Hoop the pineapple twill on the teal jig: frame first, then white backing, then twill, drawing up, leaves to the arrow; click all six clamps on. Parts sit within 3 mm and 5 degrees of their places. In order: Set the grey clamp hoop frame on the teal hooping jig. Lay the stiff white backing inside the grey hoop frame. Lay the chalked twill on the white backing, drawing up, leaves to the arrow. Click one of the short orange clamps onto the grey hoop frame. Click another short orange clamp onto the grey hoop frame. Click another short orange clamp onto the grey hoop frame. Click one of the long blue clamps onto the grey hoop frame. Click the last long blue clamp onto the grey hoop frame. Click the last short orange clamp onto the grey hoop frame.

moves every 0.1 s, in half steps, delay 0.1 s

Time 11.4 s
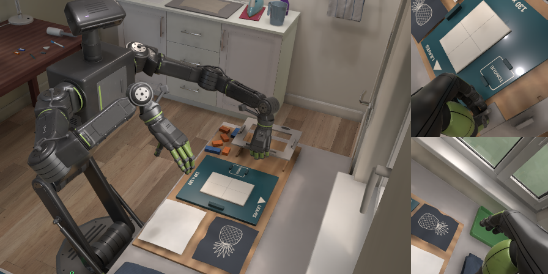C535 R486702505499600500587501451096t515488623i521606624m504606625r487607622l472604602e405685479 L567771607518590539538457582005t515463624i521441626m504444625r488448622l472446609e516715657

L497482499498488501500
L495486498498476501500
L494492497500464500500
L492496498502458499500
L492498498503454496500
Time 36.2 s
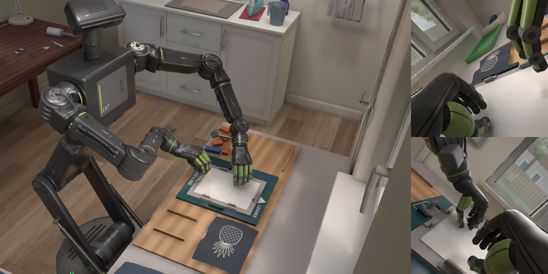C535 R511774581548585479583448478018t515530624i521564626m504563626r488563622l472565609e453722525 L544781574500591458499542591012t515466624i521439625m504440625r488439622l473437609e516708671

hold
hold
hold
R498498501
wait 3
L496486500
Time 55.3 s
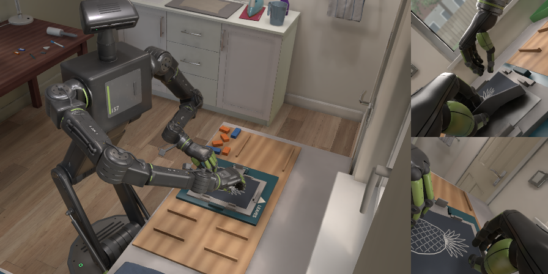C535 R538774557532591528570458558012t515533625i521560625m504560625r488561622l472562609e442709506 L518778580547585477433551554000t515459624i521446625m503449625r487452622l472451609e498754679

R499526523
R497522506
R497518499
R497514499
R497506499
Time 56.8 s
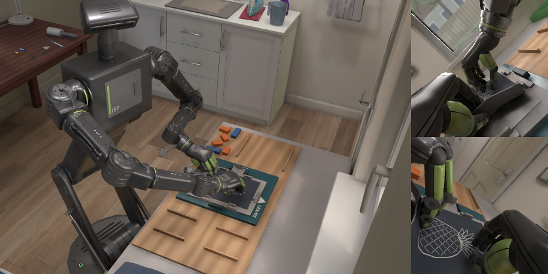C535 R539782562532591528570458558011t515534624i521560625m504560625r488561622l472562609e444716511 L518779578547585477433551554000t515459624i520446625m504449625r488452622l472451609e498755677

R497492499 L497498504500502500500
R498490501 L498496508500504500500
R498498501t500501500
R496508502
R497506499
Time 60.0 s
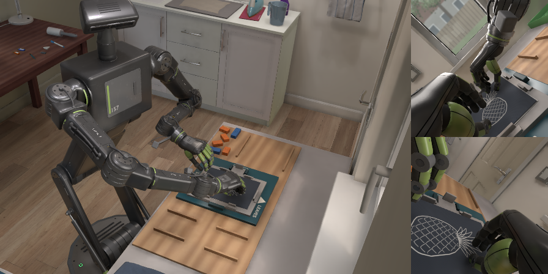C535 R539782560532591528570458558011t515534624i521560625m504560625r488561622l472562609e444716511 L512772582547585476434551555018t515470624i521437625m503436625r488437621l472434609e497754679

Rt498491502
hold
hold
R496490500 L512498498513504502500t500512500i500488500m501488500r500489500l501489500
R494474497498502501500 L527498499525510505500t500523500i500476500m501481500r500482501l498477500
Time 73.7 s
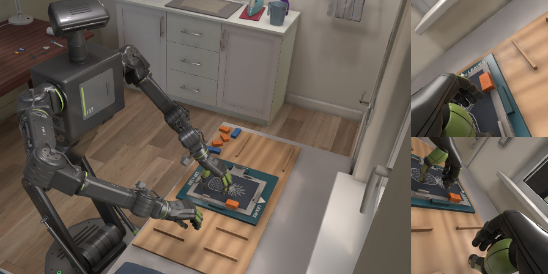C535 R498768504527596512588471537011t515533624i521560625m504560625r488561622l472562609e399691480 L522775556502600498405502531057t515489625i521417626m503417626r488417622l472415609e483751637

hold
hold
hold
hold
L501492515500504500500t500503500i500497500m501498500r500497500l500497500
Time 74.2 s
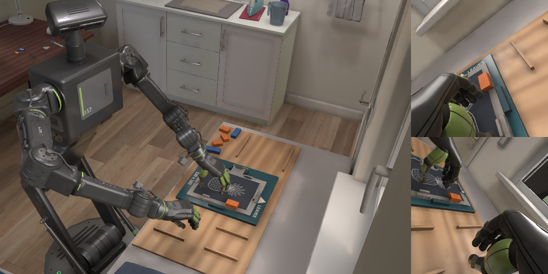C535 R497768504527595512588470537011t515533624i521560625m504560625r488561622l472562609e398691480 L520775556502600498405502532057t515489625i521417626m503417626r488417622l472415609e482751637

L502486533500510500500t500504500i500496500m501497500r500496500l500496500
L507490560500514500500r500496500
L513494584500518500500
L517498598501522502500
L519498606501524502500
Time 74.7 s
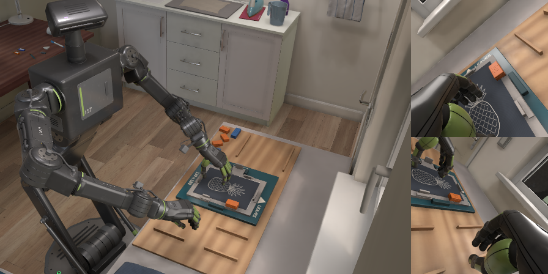C535 R497768504527595512588470537011t515533624i521560625m504560625r488561622l472562609e398691480 L522773570502600498410503543064t515493625i521414626m504414626r488413622l472411609e484750650

L518500609501524502500
L517500607501524502500e494450624
L516498605500524500500
L517498607500524500500
L517498607501524502500
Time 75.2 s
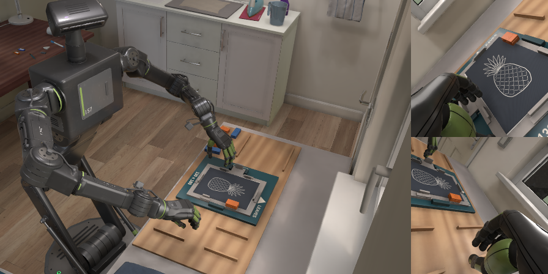C535 R497768504527596512588470537011t515533624i521560625m504560625r488561622l472562609e399691480 L527773600501600499422502563064t515493625i521414626m504414626r488413622l472411609e482739684

L517498607501524502500
L517498607501524502500
L515498603501524502500
L513496591500522500500
L510496574500518500500
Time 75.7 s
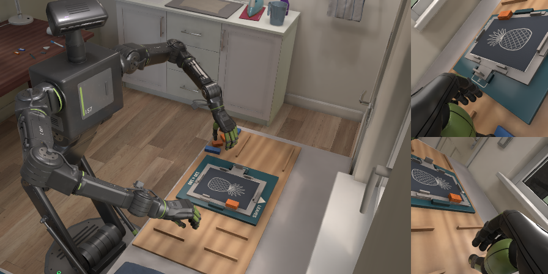C535 R497768504527596512588470537011t515533624i521560625m504560625r488561622l472562609e399691480 L532773629500600499439501579064t515493625i521414626m504414626r488413622l472411609e477709708

L509496568501516502500
L510496569501516502500
L511496571500516500500e489464506
L509498572500516500500e479500516
L507514567500520500500
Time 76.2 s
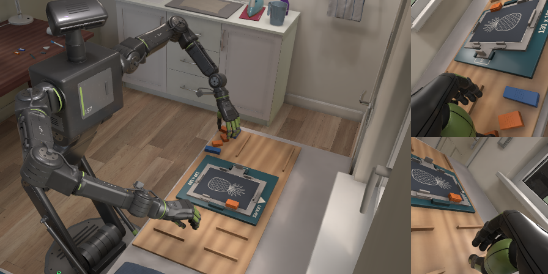C535 R497767504527596512588470537011t515533624i521560625m504560625r488561622l472562609e399691480 L536773648500600500452500588064t515493625i521414626m504414626r488413622l472411609e478683710

L504534562500524500500
L501536536500520500500
L498532508501512502500
L496518500
hold
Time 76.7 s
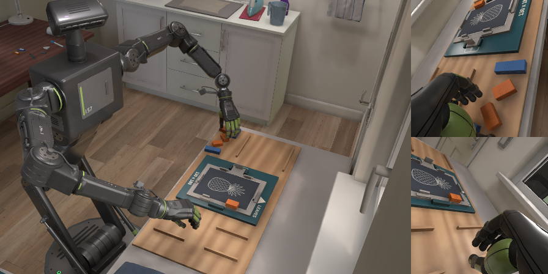C535 R497768504527596512588470537011t515533624i521560625m504560625r488561622l472562609e399691480 L538782659499600500466500594064t515493625i521414626m504414626r488413622l472411609e478690711

hold
hold
L497498499
hold
L498504496499500498500t500496500i500504500m500505500r500505500l500506500
L499516494499498498500
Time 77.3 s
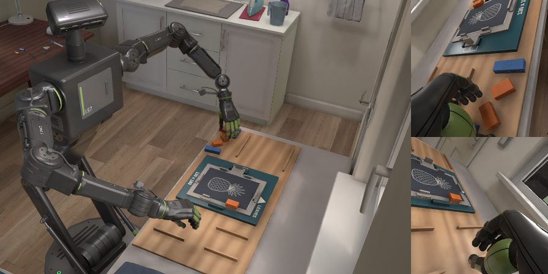C535 R497768504527596512588470537011t515533624i521560625m504560625r488561622l472562609e399691480 L538782659499600500466500594064t515493625i521414626m504414626r488413622l472411609e478691711

L499526494499498498500t500496500i500504500m500505500r500505500l500505500
L498526496t500496500i500505500m500506500r500505500l500505500
L497516499t500496500m500506500r500505500l500506500
L497506499t500496500i500505500m500506500r500505500l500505500
Lt500496500i500505500m499506500r500505500l500505500
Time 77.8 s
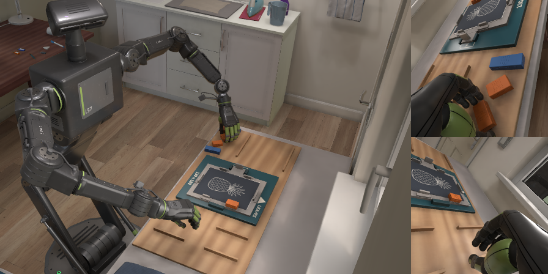C535 R497768504527596512588470537011t515533624i521560625m504560625r488561622l472562609e399691480 L538788658500600499465501594050t515487625i521421626m505423626r488421622l472421609e478695710

L496496500t500496500i500506500m499506500r500505500l500505500
Lt500496500i500506500m500506500r500505500l500505500
Lt500501500i500506500m500501500r500505500l500505500
Lt500498500i500501500m500502499r500507500l500505500
Lt501487498i500505499m500504498r500506500
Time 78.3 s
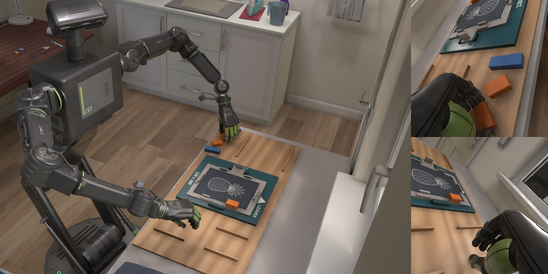C535 R497768504527596512588470537011t515533624i521560625m504560625r488561622l472562609e399691480 L538788658500600499465501594042t515485625i521428626m504429626r488429622l472429609e478695710

Lt502477496i500509498m500507498
Lt502471493i500513496m501508497
Lt501473493i500514496m501509497
L496496497t501473493i500516496m501511497r500502500l500502500
Lm500512497
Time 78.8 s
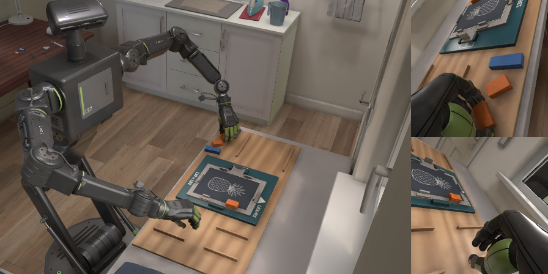C535 R497768504527596512588470537011t515533624i521560625m504560625r488561622l472562609e399691480 L538788658500600499465501594039t516482624i521428625m504428626r488435622l472432609e478695710

hold
hold
L498482501500498500500t502469491i499518495m500513496
L499464498500496500500t503466490i499520495m500514496
L501442493499488498500
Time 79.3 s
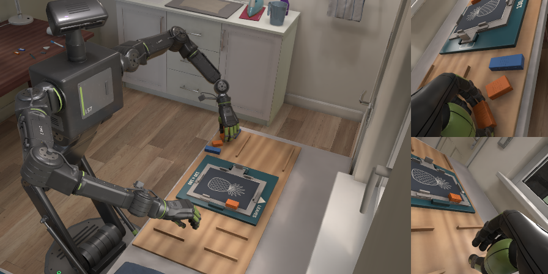C535 R497768504527596512588470537011t515533624i521560625m504560625r488561622l472562609e399691480 L538787658500600499464501593038t515482624i522428625m504428626r488436622l472434609e478694710

L501430481500482500500t503466489m501514495
L508444457500478500500i499520494
L513470432500478500500
L518488420500478500500
L522494418500478500500e511592487
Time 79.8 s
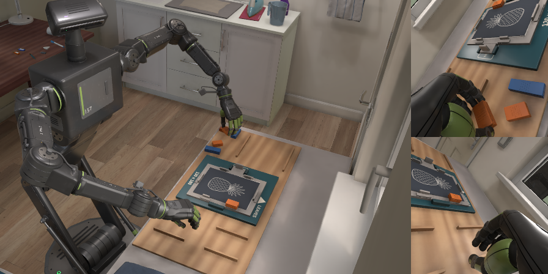C535 R497767504527596512588470537011t515533624i521560625m504560625r488561622l472562609e399691480 L540774648500600500450501587038t516481624i522428626m504428626r488436622l472434609e478688711

L522496418500476500500e514610475
L521498413502474499500
L526494404501474497500
L524498401501476497500
L524498401501476497500
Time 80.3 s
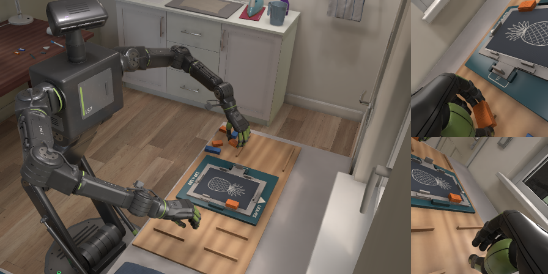C535 R497767504527596512588470537011t515533624i521560625m504560625r488561622l472562609e399691480 L546773624500600500432500573038t516481624i521428626m504428626r488436622l472434609e483716701

L524496401499476498500
L524496401499476498500
L522496402501476497500
L519498408502476499500
L517504422500478500500
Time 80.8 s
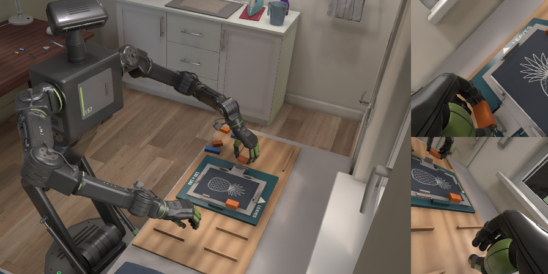C535 R497768504527596512588471537011t515533624i521560625m504560625r488561622l472562609e399691480 L554773597500600500417500556038t516481624i521428626m504428626r488436622l472434609e492734675

L513512441499482498500
L506522469501488497500
L501522493501492497500
L498512501
hold
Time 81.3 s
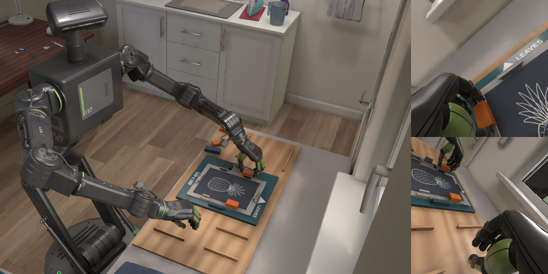C535 R497768504527596512588470537011t515533624i521560625m504560625r488561622l472562609e398691480 L557777583500600501409500542038t516481624i521428626m504428626r488436622l472434609e494738659

hold
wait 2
L496498502
L497498504
hold
hold
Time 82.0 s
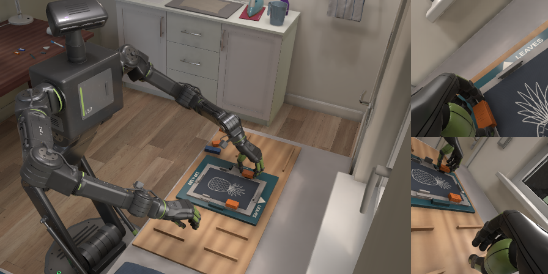C535 R497768504527596512588470537011t515533624i521560625m504560625r488561622l472562609e399691480 L557778584501600500409500542038t516481624i521428626m504428626r488436622l472434609e494738659

L498498501
L499500503498502501500
L499502507494504501500
L500504509494504501500
L498506505496504502500
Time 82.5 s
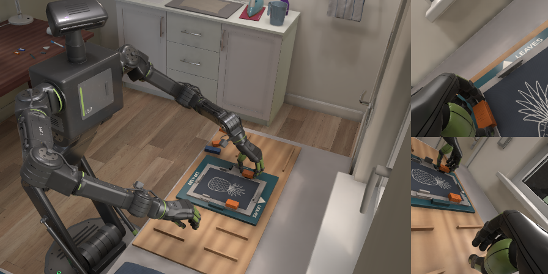C535 R497768504527596512588470537011t515533624i521560625m504560625r488561622l472562609e399691480 L557779584500600498410501544038t516481624i521428626m504428626r488436622l472434609e493739660

L499506503
L498508501
L498508501
L496508500
L495508503
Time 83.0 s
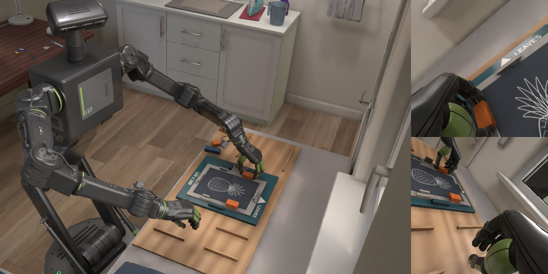C535 R497768504527596512588470537011t515533624i521560625m504560625r488561622l472562609e399691480 L557781585499600497411501545038t516481624i521428626m504428626r488436622l472434609e493739661

L495510503
L495514503
L494518506
L492522507
L492526507
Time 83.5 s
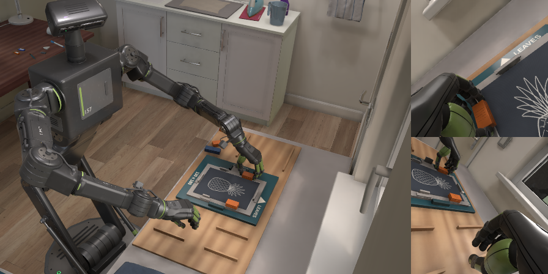C535 R497767504527595512588470537011t515533624i521560625m504560625r488561622l472562609e399691480 L557782585500600496411502545038t516481624i521428625m504428626r488436622l472434609e492740661

L492530507t504467490i499521494
L490534507t503466489m500513496
L489538508
L490542510
L490546510
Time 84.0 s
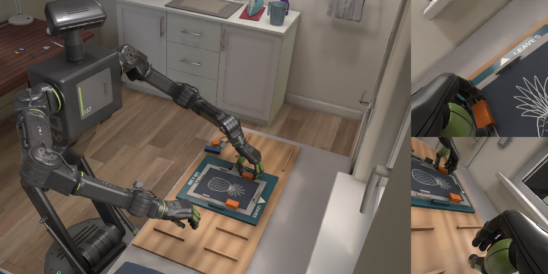C535 R496767504527595512588470537011t515533624i521560625m504560625r488561622l472562609e399691480 L557782585501600495411503545038t516480624i521427625m504428625r488436622l472434609e492740662

L488550511
L488550511
L501500502501500502500
L501500502502500504500
hold
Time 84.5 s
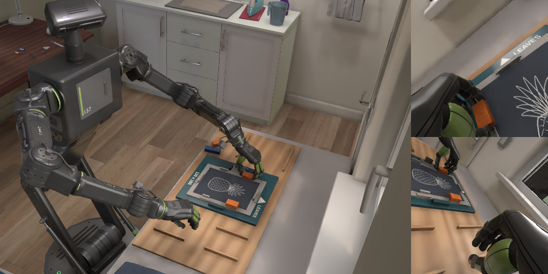C535 R497768504527596512588470537011t515533624i521560625m504560625r488561622l472562609e399691480 L557782585501600495411503545038t516481624i521427625m504428625r488436622l472434609e492740662

Li499519495
hold
hold
L496502502504500503500t501475494i500514497m500509498
Lt500493499i500504499m500503499
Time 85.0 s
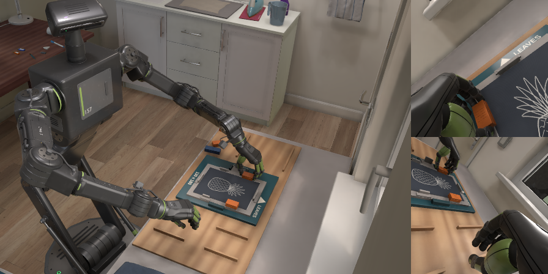C535 R497768504527596512588470537011t515533624i521560625m504560625r488561622l472562609e399691480 L557782585500600496411502545038t516481624i521428625m504428625r488436622l472434609e492740662

L496500502t500501500i500499500m500499500r500499500l500499500
L495496503t500503500i500497500m500497500r500496500l500496500
L496484502t500505500i500495500m500495500r500493500l500493500
L496468505500496500500t500514500i500485500m500486500r500482501l499480501
L489456522500488500500t500510500m501486499l500483501
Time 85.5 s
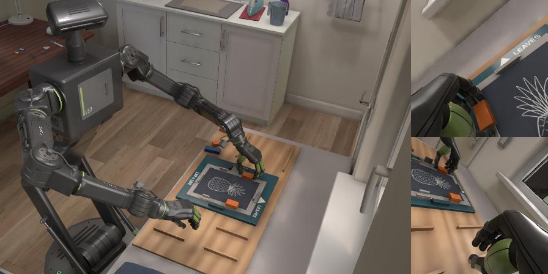C535 R497768504527596512588470537011t515533624i521560625m504560625r488561622l472562609e399691480 L557780585499600497411501545048t516486624i521422625m504423626r488431622l472428610e492739661

L478458544500480500500t500505500i500493499m500492499r500487500l502490499
L469474569500476500500i500501500m500499500r500493499l501496499
L460488585501474502500t499499500i500502500
L457496594501474502500l500498499
L459498593502474499500
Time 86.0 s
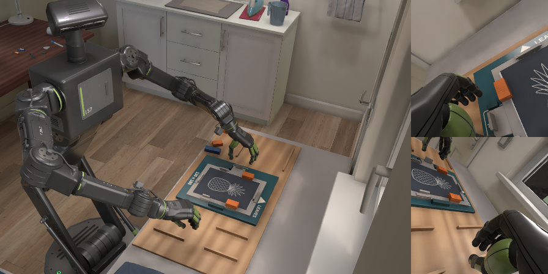C535 R497768504527596512588470537011t515533624i521560625m504560625r488561622l472562609e398691480 L549773601500600497403500526066t515494624i521413625m504413625r488413622l472411609e489738674

L458498591503474501500
L458498591501476502500e468464576
L458498591501476502500e469454578
L457498594503474501500
L456500592503474501500
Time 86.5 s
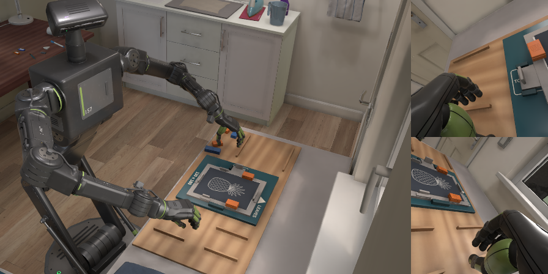C535 R497768504527596512588470537011t515533624i521560625m504560625r488561622l472562609e399691480 L538773627500600498400500502065t515493624i521413625m504413626r488413622l473411609e480730696

L459504588502476499500
L466518571503476501500
L475532550501478502500
L486538528501482502500
L494532510503488501500
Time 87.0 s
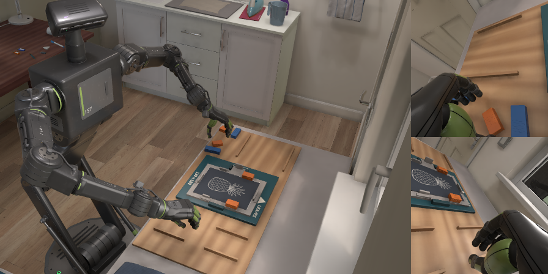C535 R497768504527596512588470537011t515533624i521560625m504560625r488561622l472562609e399691480 L529779646500600499402500480065t515493624i521413625m504413626r488413622l473411609e472716710

L496516500
L497502499
hold
hold
L497510499t500494500i500505500m500505500r500505500l500506500
L497520499500498500500
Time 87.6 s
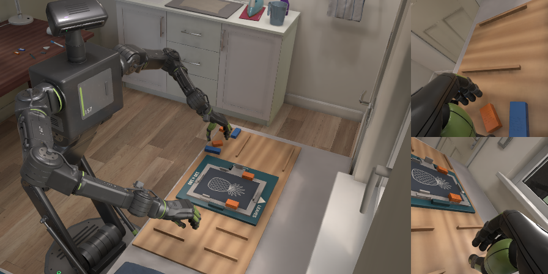C535 R497768504527596512588470537011t515533624i521560625m504560625r488561622l472562609e399691480 L529782647500600500403500476065t515493624i521413625m504413626r488413622l473411609e471720709

L496524497t500494500i500505500m500505500r500505500l500506500
L496522497t500495500i500505500m500505500r500505500l500506500
L497512499i500505500m500505500r500505500l500506500
Lt500496500i500505500m500505500r500505500l500506500
Lt500496500i500505500m500506500r500505500l500506500
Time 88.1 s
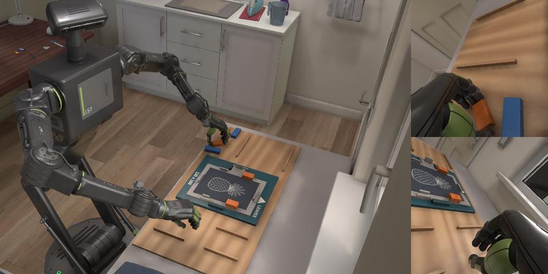C535 R497768504527596512588470537011t515533624i521560625m504560625r488561622l472562609e399691480 L529788646499600500403499475048t515485624i521422625m504422626r488422622l473423609e469725707

Lt500496500i500505500m500506500r500505500l500506500
Lt500496500i500505500m500506500r500505500l500505500
Li500502500m500502499r500505500l500502500
Lt501485498i500506499m500503499
Lt502473493i500512497m500506497
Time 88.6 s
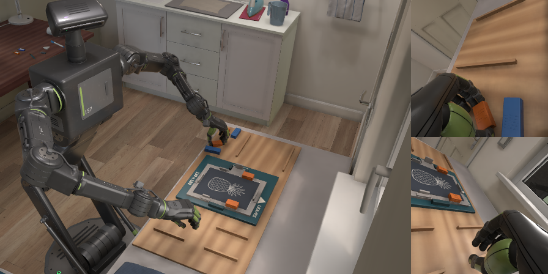C535 R497768504527596512588470537011t515533624i521560625m504560625r488561622l472562609e399691480 L529788646499600500403499475041t515483624i521427626m504427626r488430622l472430609e469725707

L498494501t503466490i499517496m500510497
L498480501500502500500t503468490i499518495
L497462499500504500500t503468490i499521495m501513497r500503500l500502500
L497442490500508500500
L494430476500514500500t502468490e522456506
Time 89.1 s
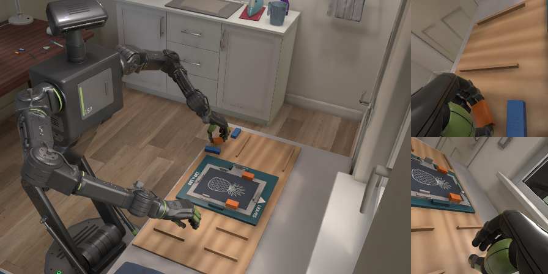C535 R497768504527596512588470537011t515533624i521560625m504560625r488561622l472562609e399691480 L529783646499600500403499477038t515479624i521426626m504426626r488433622l472431609e470722708

L488446445500520500500
L485470413500522500500
L482488396500520500500
L481494392500520500500
L481498392500520500500
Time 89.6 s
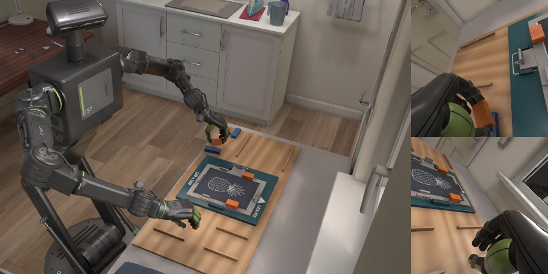C535 R497768504527596512588471537011t515533624i521560625m504560625r488561622l472562609e399691480 L526773626499600500400499495038t515480624i521426626m504426626r488434622l472431609e476728700

L481498394497518499500
L481498397497518499500
L481498397500520500500
L481498397500520500500e522526411
L481498397499518498500e520518412
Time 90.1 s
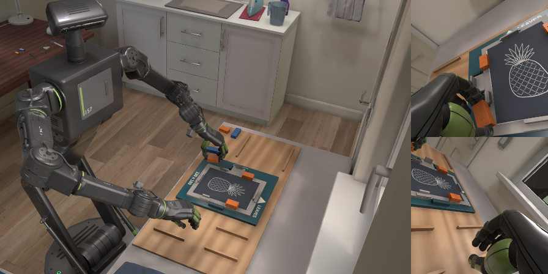C535 R497768504527596512588470537011t515533624i521560625m504560625r488561622l472562609e399691480 L521773596499600500401499514038t515480624i521426626m504426626r488434622l472431609e482744676

L482498399497518499500
L482498399498520501500
L482498399500520500500
L483498400499518498500
L484504415499516498500
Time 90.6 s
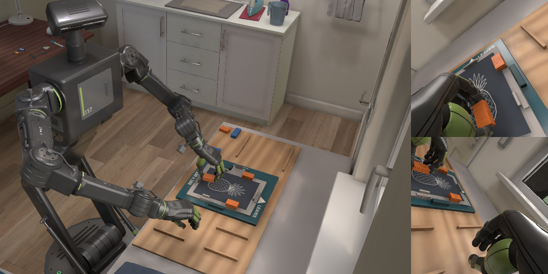C535 R497768504527596512588470537011t515533624i521560625m504560625r488561622l472562609e399691480 L517773568500600500405500532038t515480624i521426626m504426626r488434622l472431609e486748651

L487512434497516499500
L493520461498512501500
L496524488500508500500
L499516503
hold
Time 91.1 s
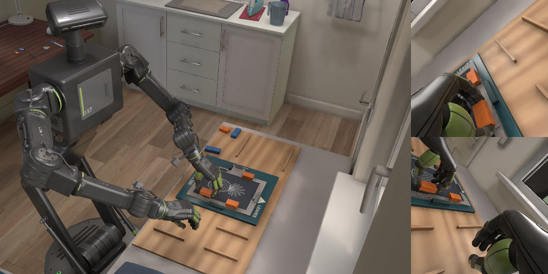C535 R497768504527595512588470537011t515533624i521560625m504560625r488561622l472562609e399691480 L514778555500600500409500542038t515480624i521426626m504426626r488434622l472431609e485749640

L499498503
hold
hold
L499500503496498500500
L497502504494498501500
L497506504496500500500
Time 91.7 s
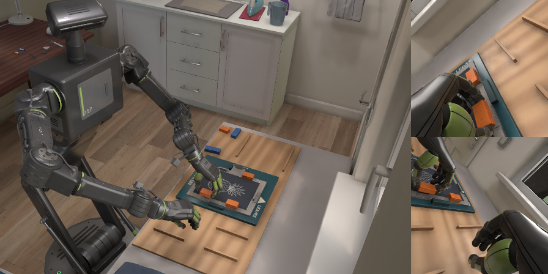C535 R497768504527595512588470537011t515533624i521560625m504560625r488561622l472562609e399691480 L514779555500600498409501541038t515480624i521426626m504426626r488434622l472431609e485749641

L497508504
L499510503e502498504
L499508503
L498508501
L496508502
